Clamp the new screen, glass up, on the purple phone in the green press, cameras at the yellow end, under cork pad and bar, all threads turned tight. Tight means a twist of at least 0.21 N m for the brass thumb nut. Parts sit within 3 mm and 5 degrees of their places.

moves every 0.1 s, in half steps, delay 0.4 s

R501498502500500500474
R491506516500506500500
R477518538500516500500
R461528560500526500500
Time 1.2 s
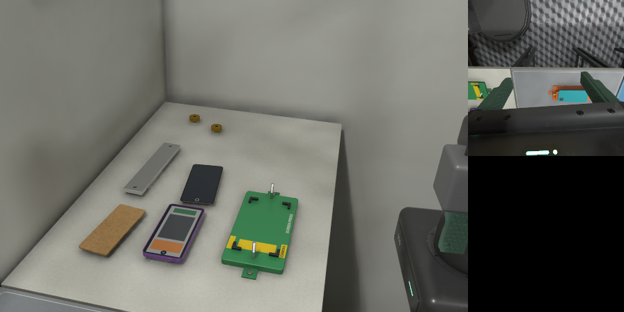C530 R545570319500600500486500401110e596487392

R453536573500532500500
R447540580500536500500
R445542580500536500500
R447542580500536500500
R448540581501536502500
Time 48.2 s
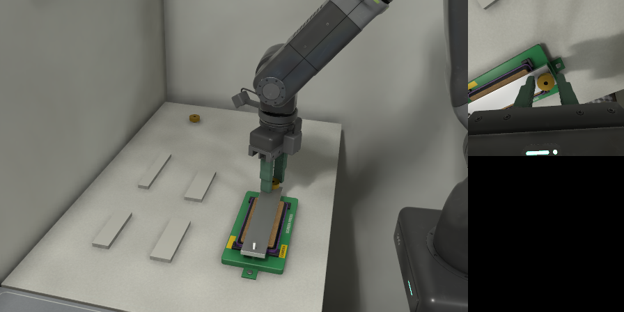C530 R521632452500600500553500585035e561495425

R500500500501620502500
R500500500500620500500
R500500500500620500500
R500500500500620500500
R500500500500620500500
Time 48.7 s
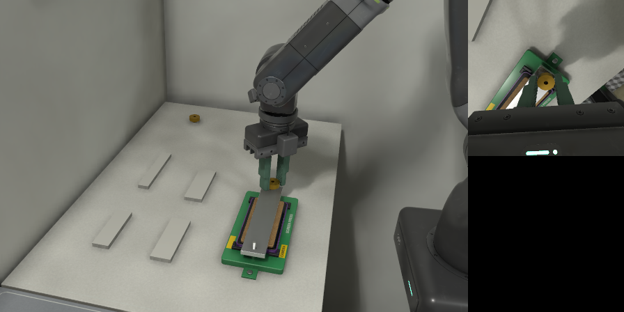C530 R521632452500600500592500540027e561494425

R500500500500620500500
R500500500500620500500
R500500500500620500500
R500500500500620500500
R500500500500620500500
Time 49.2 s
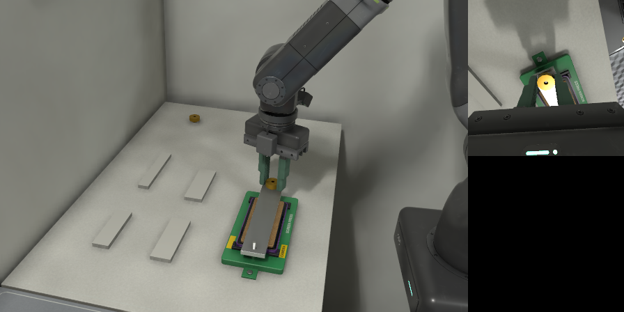C530 R521632452500600500576500435027e561495425

R500500500500620500500
R500498500500620500500
R500498500500620500500
R500498500500620500500
R500498500502618499500
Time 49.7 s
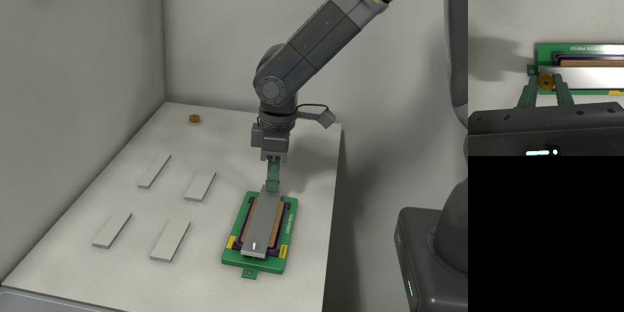C530 R521632452500600500475500403027e561495425

R500498500502618499500
R500498500500620500500
R500498500500620500500
R500498500500620500500
R500498500502620499500
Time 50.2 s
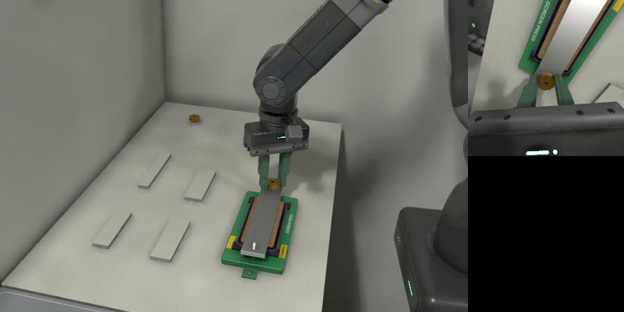C530 R521632452500600500402500480027e561495425

R500498500502620499500
R500498500501620502500
R500498500501612502510
R500498500500576500508
R500498500500536500500
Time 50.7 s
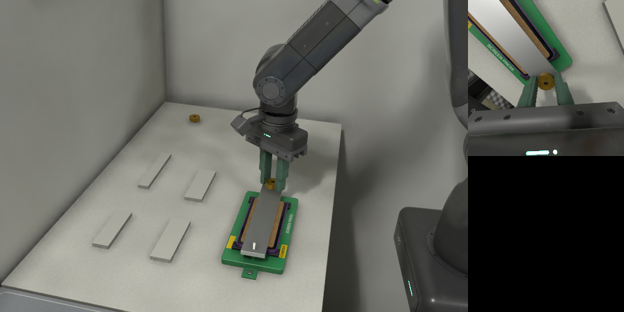C530 R521632452501600500439500580027e561495425

hold
hold
hold
hold
hold
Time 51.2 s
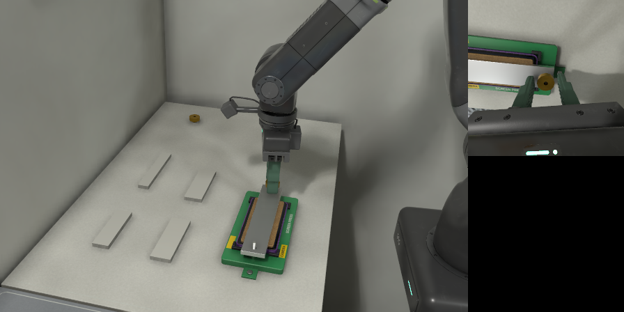C530 R520632452500600500505500600037e561495425

hold
R502500499500452500500
R502500499500402500500
R502498499500382500500
R502498499500382500500
R502498499500382500500
R502500499500380500500
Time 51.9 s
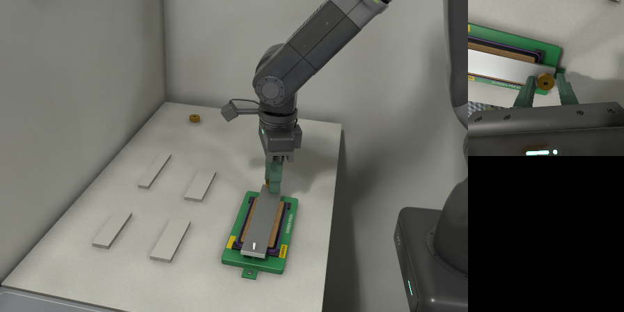C530 R520632452500600500480500598035e561495425

R502500499500380500500
R502500499500382500500
R502498499498382501500
R502498499498380501500
R500500500500380500500
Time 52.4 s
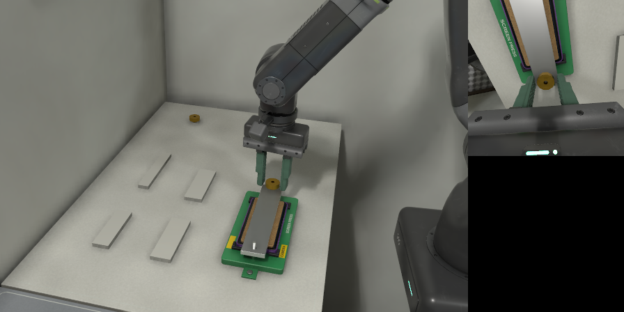C530 R521632452500600500403500526035e561495425

R500500500500380500500
R502500499500380500500
R502500499500382500500
R502500499500382500500
R502500499500380500500
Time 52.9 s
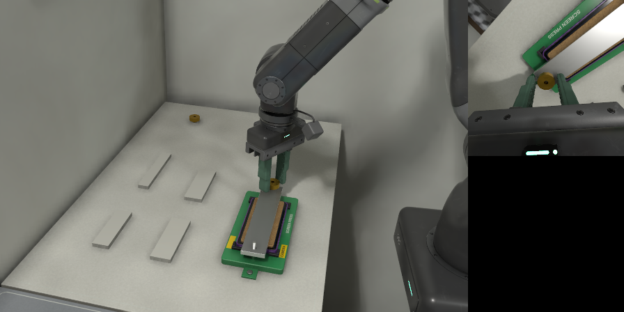C530 R520632452500600500434500425035e561495425

R502498499500380500500
R501498497500382500500
R502498499500382500500
R502500499500380500500
R500500500500380500500
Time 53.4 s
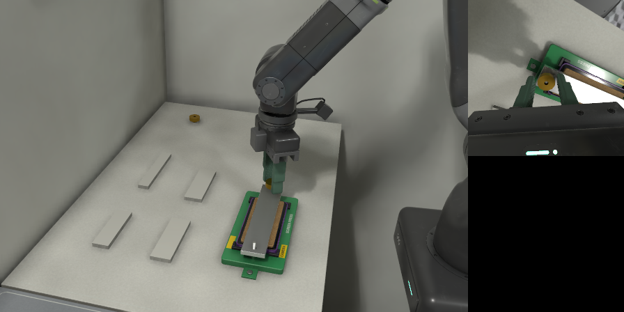C530 R521632452500600500539500408035e561495425

R500500500500382500500
R502498499500382500500
R502498499498380501500
R502498499498380501500
R502500499500388500475
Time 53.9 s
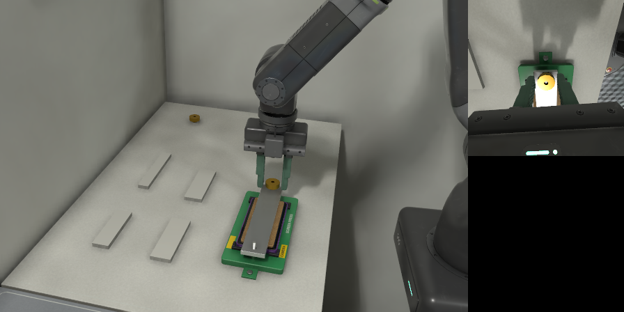C530 R520632452501600500600499494035e561495425

R502500499501424502500
R502500499500472500500
R502498499500538500500
R502498499500592500500
R502498499500616500500
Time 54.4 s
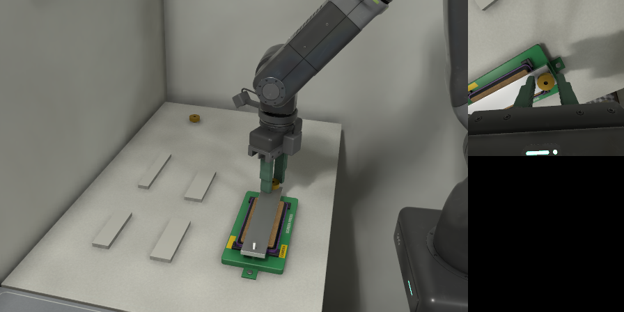C530 R521632452500600500555500584035e561495425

R502498499500620500500
R502498499500620500500
R502498499500620500500
R502498499500620500500
R502498499500620500500
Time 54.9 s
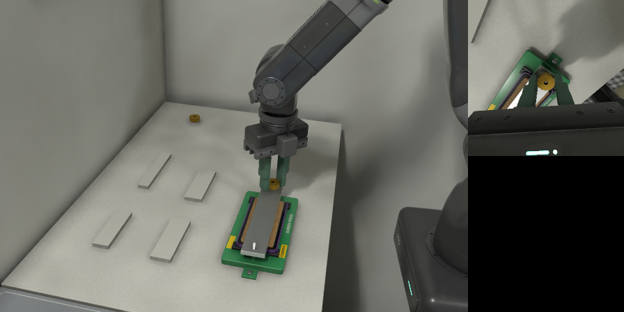C530 R521632452500600500592500538027e561495425

R502498499500620500500
R502498499500620500500
R502498499500620500500
R502498499500620500500
R502498499500620500500
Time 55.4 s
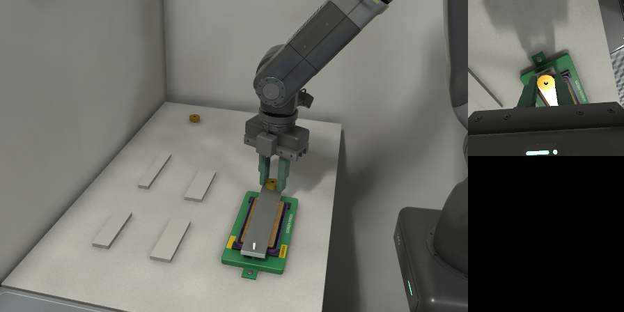C530 R521632452500600500575500433027e561495425

R502498499500620500500
R502498499500618500500
R502498499500618500500
R502498499500620500500
R502498499500620500500
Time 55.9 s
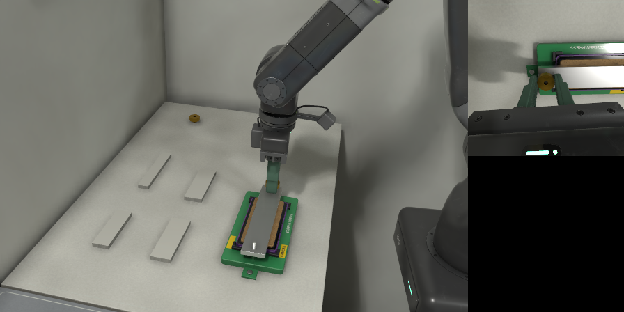C530 R521632452500600500473500404027e561495425

R502498499500620500500
R502498499500620500500
R502498499500620500500
R502498499500620500500
R502498499500620500500
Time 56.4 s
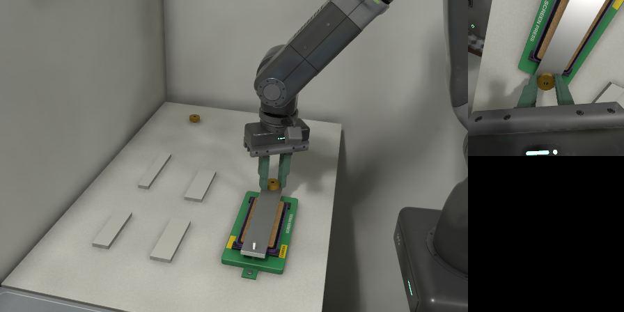C530 R521632452500600500402500482027e561495425

R502498499500620500500
R502498499500620500500
R502498499500612500510
R502496499500576500508
R500496500500536500500
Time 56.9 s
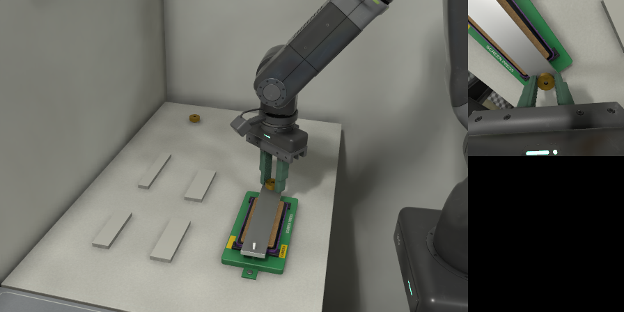C530 R521632452500600500441500581027e561495425

R500496500500512500500
R502498499
hold
hold
hold
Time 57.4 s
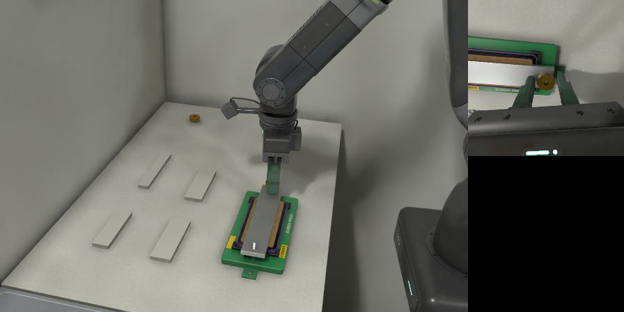C530 R520632452500600500507500600035e561495425

hold
R502498499500450500500
R502498499500400500500
R502500499500382500500
R502500499500380500500
R500500500500380500500
R500498500498380501500
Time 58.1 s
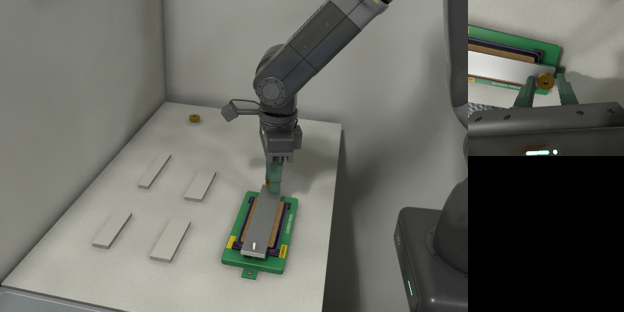C530 R521632452500600500482500598035e561495425

R502498499498380501500
R502498499500380500500
R502500499500380500500
R502500499500380500500
R502500499500380500500
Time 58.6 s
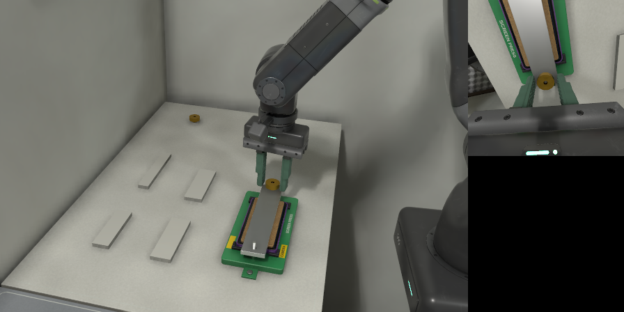C530 R520632452500600500404500527035e561495425

R502498499500380500500
R502500499500380500500
R500500500500380500500
R501500497500380500500
R501500497500380500500
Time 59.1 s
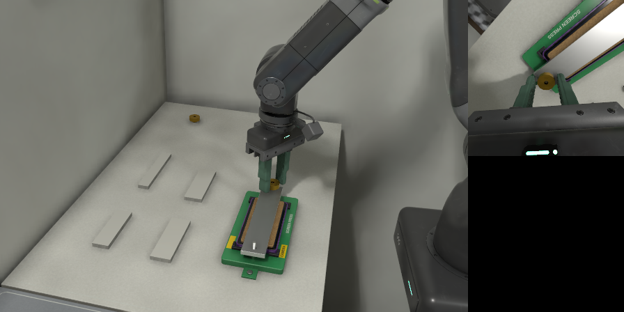C530 R521632452500600500434500425035e561495425

R502500499500382500500
R500498500500382500500
R500498500500380500500
R502498499500380500500
R502500499500380500500
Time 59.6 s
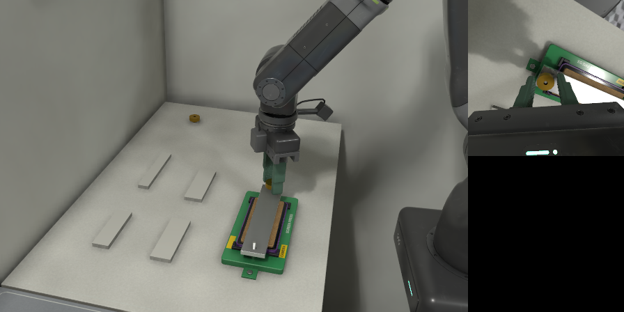C530 R521632452500600500539500408035e561495425

R502500499500380500500
R502500499500380500500
R502498499500380500500
R502498499498380501500
R502498499498388501475
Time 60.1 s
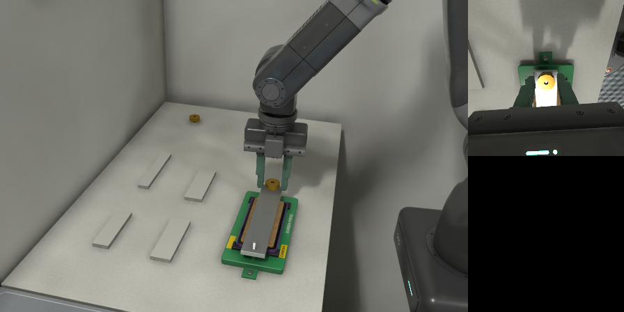C530 R521632452501600500600499494035e561495425

R500500500500424500500
R500500500501472502500
R502498499501538502500
R502498499500592500500
R502498499500616500500
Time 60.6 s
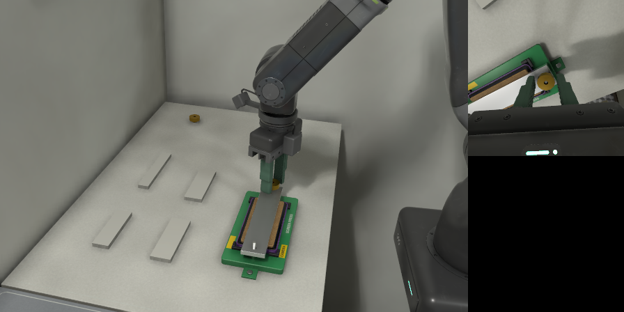C530 R521632452500600500554500584035e561495425

R502498499500620500500
R502498499500620500500
R501498497500620500500
R501498497500620500500
R501498497500618500500
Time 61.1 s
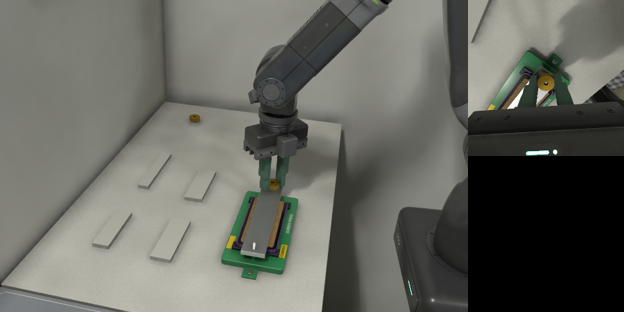C530 R521632452500600500592500539025e561495425

R501498497500618500500
R499498498500620500500
R499498498500620500500
R499498498500620500500
R500498500500620500500
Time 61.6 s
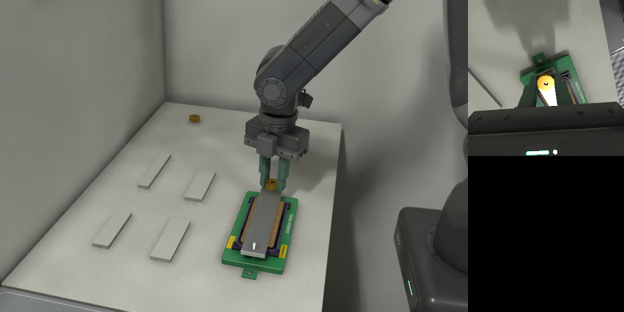C530 R521632452500600500576500435025e561495425

R500498500500620500500
R500498500500620500500
R500498500500620500500
R500498500500620500500
R500496500500620500500
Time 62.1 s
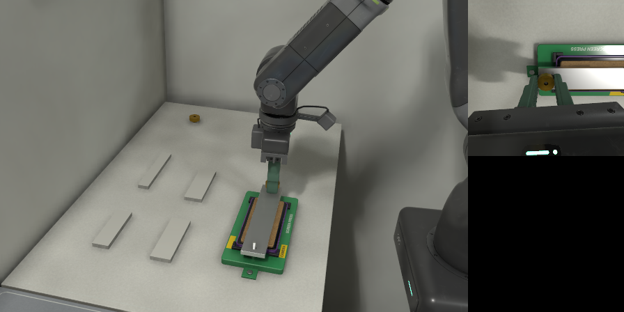C530 R521632452500600500474500403025e561495425

R500496500500620500500
R500496500500620500500
R500496500500620500500
R501496502500620500500
R503496501500620500500
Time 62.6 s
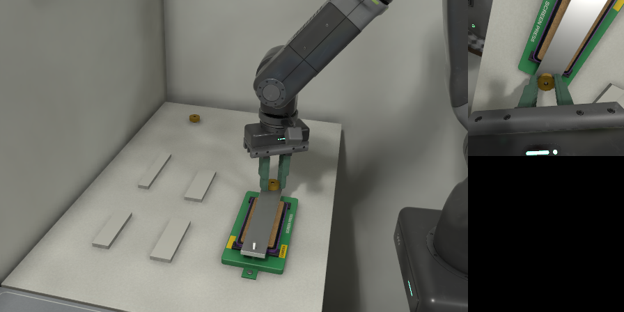C530 R521632452500600500402500481025e561495425

R503496501500618500500
R502496499500618500500
R502496499500612500510
R502496499500576500500
R502496499500536500500
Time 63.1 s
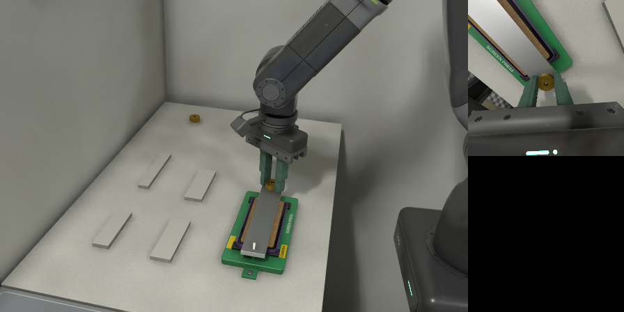C530 R520632452500600500440500580025e561495425

R502496499500512500500
hold
R502500499
hold
hold
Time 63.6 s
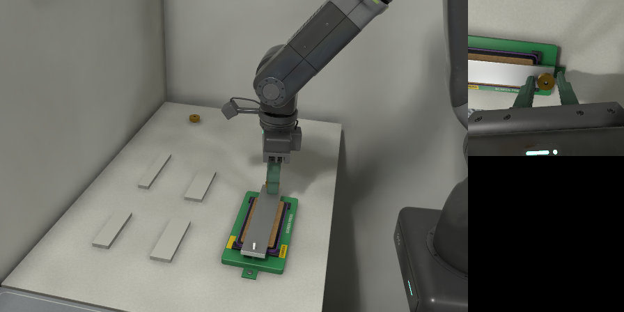C530 R520632452500600500505500600035e561495425

hold
R496478512500488500507
R487460530500470500500
R473468558500442500500
R460488581500418500500
R454500594500406500500
R453502597502404499500
R455500596502402499500
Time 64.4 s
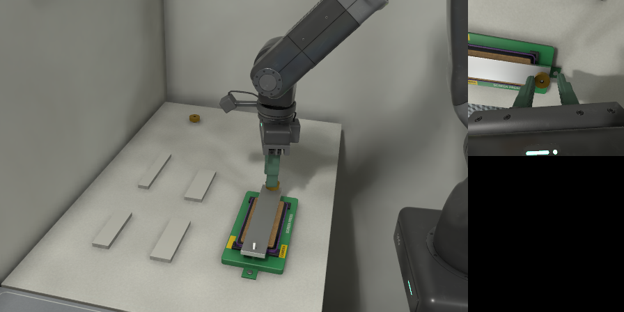C530 R519628455500600500495500600035e564494426

R455500596500402500500
R455500596501402502500
R455500596501402502500
R454498594500402500500
R454500594500402500500
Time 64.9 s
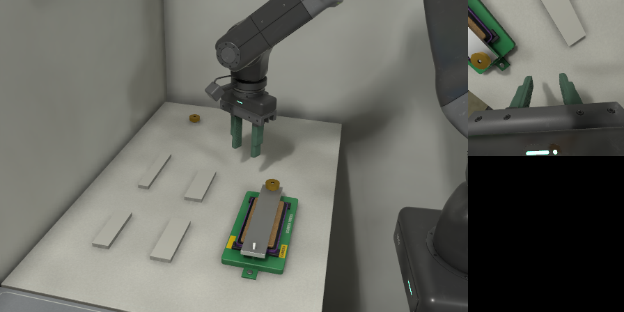C530 R507627480500600500422500563042e555500438

R454500594501402502500
R456500593503402501500
R456498593503402501500
R454500594500404500500
R455500592500406500500
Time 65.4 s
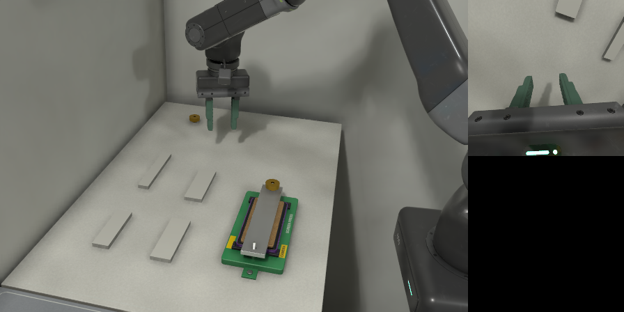C530 R494627506500600499403500477042e545512453

R457500585501412502500
R470498565501432502500
R481498543503454501500
R490496520503476501500
hold
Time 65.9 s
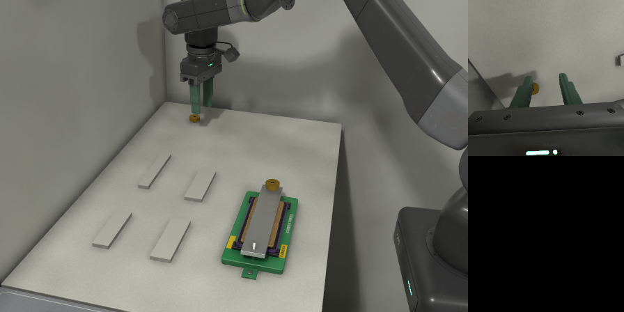C530 R481628532501600499458499409042e536530468

R499498498500498500500
R501498497
hold
hold
hold
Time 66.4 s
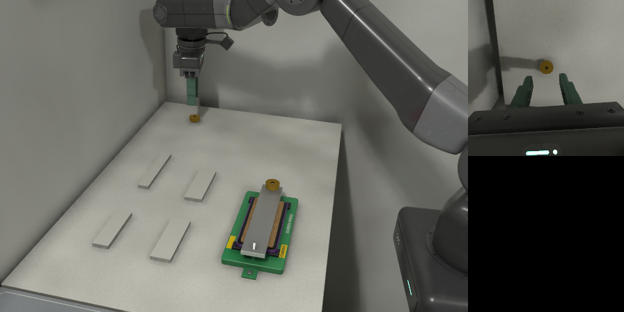C530 R476628543500600500495500400042e533541474

hold
R501496497
R502496495
hold
R501496497
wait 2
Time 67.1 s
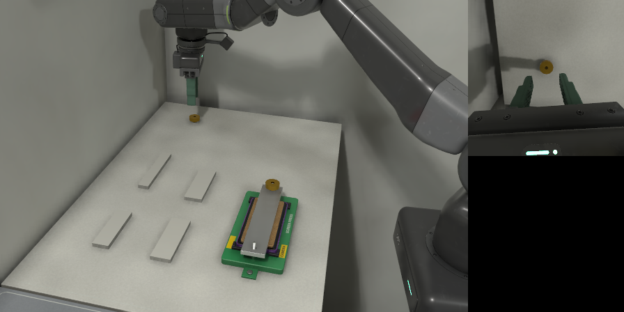C530 R476627543500600500495500400042e533541475

R505520496501490502500
R508540497501480502500
R508548497500478500500
R506544498500482500500
R503536497500490500500
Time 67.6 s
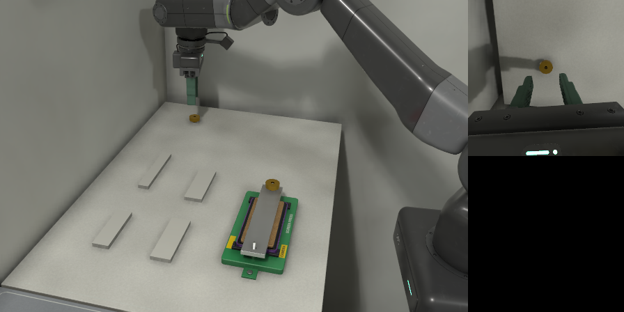C530 R476628543500600500496500400042e533541474

R503528497
R501514497
hold
hold
hold
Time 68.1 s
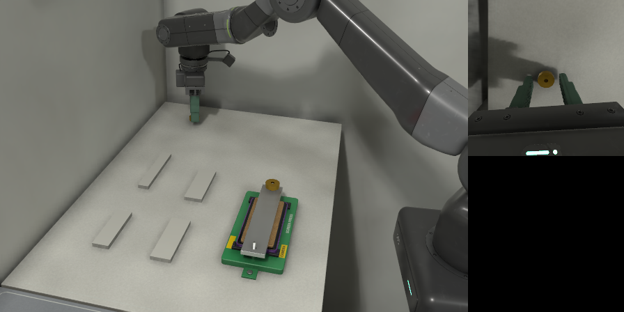C530 R477640542500600499511499401042e531544476

R501498497500498500468
hold
hold
hold
hold
hold
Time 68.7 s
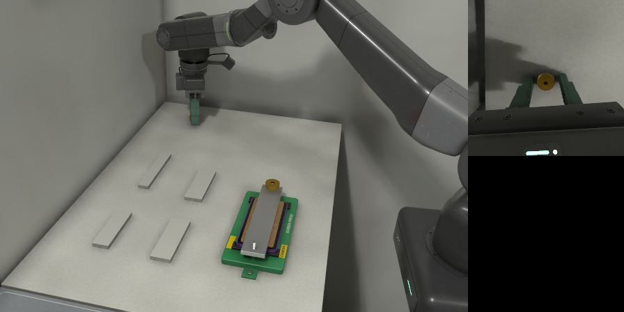C530 R477641542500600499511499401042e531545476

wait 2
R502466499
R504436494502498499500
R509420471502484499500
R514428442500466500500
R520452417500448500500
R525482400500438500500
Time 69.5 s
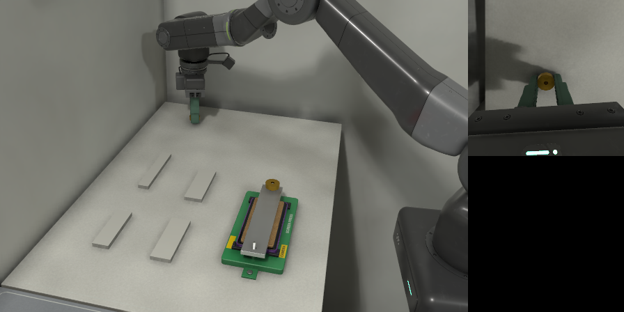C530 R477639542500600499512499401025e531544476

R527496393500434500500
R529498393498432501500
R529498393497432499500
R527498393499432498500
R527498393500432500500
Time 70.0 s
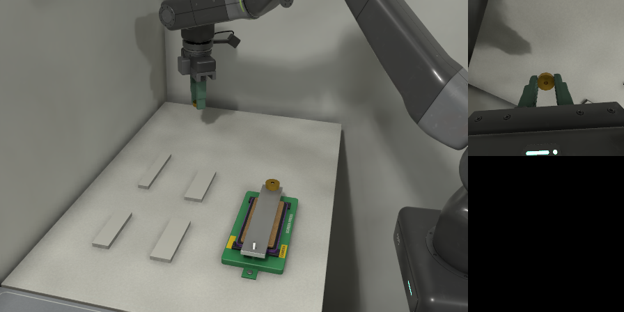C530 R481625526500600500546500411025e537525464

R529496393500432500500
R529496393500432500500
R527498393500432500500
R527498393498432501500
R527498393497432499500
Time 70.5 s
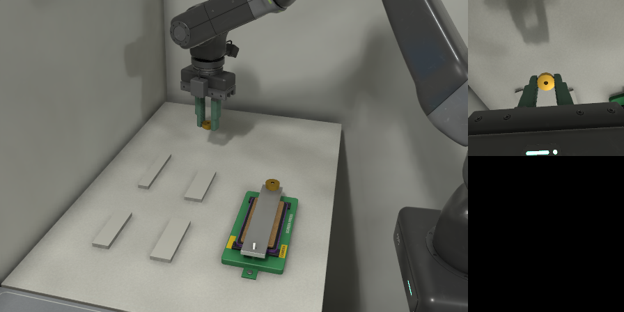C530 R488625498500600500590500456025e544511448

R527498393499432498500
R527498393500432500500
R527498395498432501500
R527498395498434501500
R527498393500434500500
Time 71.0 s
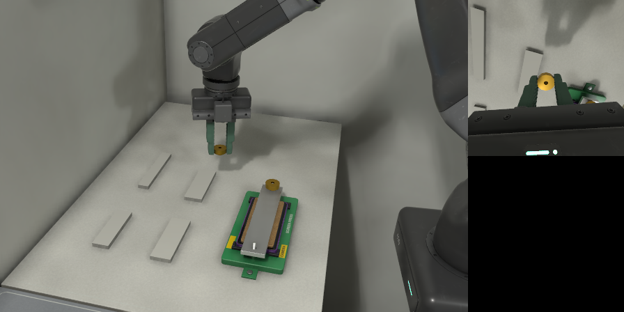C530 R496625469500600500598500519025e551501432

R529498393500432500500
R527498395498432501500
R526498398497432499500
R527500400497434499500
R525502407498440501500
